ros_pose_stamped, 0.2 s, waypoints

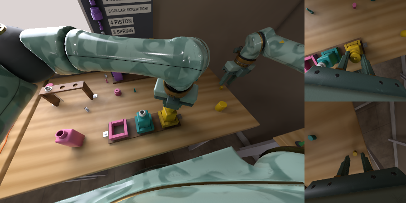R 445 -506 50, 0 1 -100, -15 -99 -1, 33. L 337 -138 130, 17 -11 -98, -52 -86 1, 35. Base. Camera 159 -19 445, 55 -14 -82, -25 -97 0
right_pose: {position: {x: 0.4454, y: -0.5058, z: 0.0498}, orientation: {x: -0.997, y: 0.076, z: -0.001, w: 0.003}}
right_gripper: {position: 0.0329}
left_pose: {position: {x: 0.3375, y: -0.1382, z: 0.1303}, orientation: {x: 0.959, y: -0.266, z: 0.096, w: 0.033}}
left_gripper: {position: 0.0347}
base: {forward: 0.0000, left: 0.0000, turn_left: 0.000}

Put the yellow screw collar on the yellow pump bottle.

left_pose: {position: {x: 0.3377, y: -0.1379, z: 0.1286}, orientation: {x: 0.958, y: -0.267, z: 0.096, w: 0.033}}
left_gripper: {position: 0.0000}
base: {forward: 0.0000, left: -0.0001, turn_left: 0.000}
